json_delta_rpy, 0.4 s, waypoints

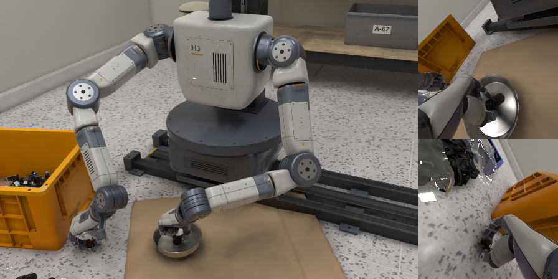R 552 -223 23, -23 -12 -97, 48 -88 0, 40, tips 15 19 124, 24 74 125, 6 74 125, -10 40 66, -21 39 60. L 424 24 33, 0 -1 -100, 31 95 -1, 18, tips 15 -23 125, 15 -70 126, 6 -43 74, -10 -40 66, -21 -39 60. Base. Camera 1207 564 885, -77 -42 -48, -46 89 -3

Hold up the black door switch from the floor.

{"right": {"position": {"x": -0.5, "y": 0.6, "z": -5.9}, "grip": 0.28, "thumb": {"thumb_x": 0.0, "thumb_y": 5.5, "thumb_z": 0.0}, "index": {"index_x": 0.0, "index_y": -6.8, "index_z": 0.0}, "middle": {"middle_x": 0.0, "middle_y": -7.7, "middle_z": 0.0}, "ring": {"ring_x": -0.1, "ring_y": 0.4, "ring_z": 0.1}, "little": {"little_x": 0.7, "little_y": 0.0, "little_z": 0.0}}, "left": {"position": {"x": -0.5, "y": -0.9, "z": -2.0}, "rotation": {"roll": -0.1, "pitch": 0.0, "yaw": 0.0}, "grip": 0.00, "thumb": {"thumb_x": 0.0, "thumb_y": -8.5, "thumb_z": 0.1}, "index": {"index_x": 0.1, "index_y": 7.5, "index_z": 0.0}, "middle": {"middle_x": 0.0, "middle_y": -0.1, "middle_z": 0.6}, "ring": {"ring_x": 0.0, "ring_y": -0.1, "ring_z": 0.3}, "little": {"little_x": 0.0, "little_y": 0.0, "little_z": 0.1}}, "base": {"forward": 0.0, "left": 0.1, "turn_left": 0.0}}
